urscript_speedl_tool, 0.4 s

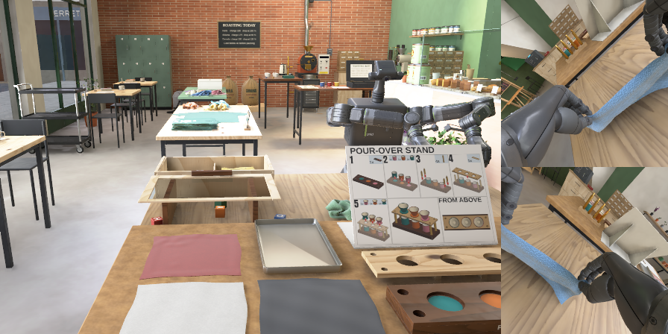R 740 478 1770, 1 98 -18, 12 -18 -98, 0, tips 17 45 121, 23 58 126, 4 55 125, -13 49 121, -28 51 109. L 947 478 1775, 0 98 -18, 8 18 98, 0, tips 16 -40 125, 22 -54 127, 2 -50 125, -13 -47 121, -28 -49 109. Base. Camera 1391, 0 26 97, 100 0 0

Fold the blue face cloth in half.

speedl(in_tool([0.007, -0.066, 0.037, -0.06, -0.01, 0.00]), a=5) # right
rq_move(255) # right
set_thumb([0.000, 0.000, 0.000]) # right
set_index([0.000, 0.000, 0.000]) # right
set_middle([0.000, 0.000, 0.000]) # right
set_ring([0.000, 0.000, 0.000]) # right
set_little([0.000, 0.000, 0.000]) # right
speedl(in_tool([0.005, 0.069, 0.036, 0.04, -0.02, 0.00]), a=5) # left
rq_move(255) # left
set_thumb([0.000, 0.000, 0.000]) # left
set_index([0.000, 0.000, 0.000]) # left
set_middle([0.000, 0.000, 0.000]) # left
set_ring([0.000, 0.000, 0.000]) # left
set_little([0.000, 0.000, 0.000]) # left
set_base([0.000, 0.000, 0.000])
